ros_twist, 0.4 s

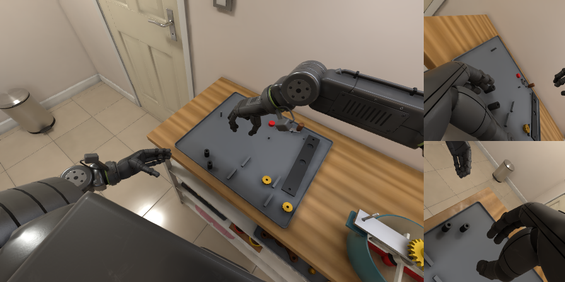R 454 87 186, 1 -2 -100, 4 100 -2, 31, tips 13 17 104, 19 61 105, 5 62 105, -8 34 56, -18 32 50. L 299 265 126, 29 -96 -3, -89 -29 36, 81, tips 13 10 103, 18 -89 104, 3 -90 105, -11 -90 102, -24 -88 86. Base. Camera 119 32 586, 54 24 -81, 41 -91 0

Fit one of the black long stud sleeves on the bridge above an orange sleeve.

right_twist: {linear: {x: -0.027, y: 0.171, z: -0.165}, angular: {x: 0.01, y: 0.01, z: -0.36}}
right_gripper: {position: 0.032}
right_thumb: {thumb_x: 0.000, thumb_y: 0.000, thumb_z: 0.000}
right_index: {index_x: 0.000, index_y: 0.000, index_z: 0.000}
right_middle: {middle_x: 0.000, middle_y: 0.000, middle_z: 0.000}
right_ring: {ring_x: 0.000, ring_y: 0.000, ring_z: 0.000}
right_little: {little_x: 0.000, little_y: 0.000, little_z: 0.000}
left_twist: {linear: {x: 0.000, y: 0.000, z: 0.000}, angular: {x: 0.00, y: 0.00, z: 0.00}}
left_gripper: {position: 0.081}
left_thumb: {thumb_x: 0.000, thumb_y: 0.000, thumb_z: 0.000}
left_index: {index_x: 0.000, index_y: 0.000, index_z: 0.000}
left_middle: {middle_x: 0.000, middle_y: 0.000, middle_z: 0.000}
left_ring: {ring_x: 0.000, ring_y: 0.000, ring_z: 0.000}
left_little: {little_x: 0.000, little_y: 0.000, little_z: 0.000}
cmd_vel: {linear: {x: 0.000, y: 0.000}, angular: {z: 0.000}}
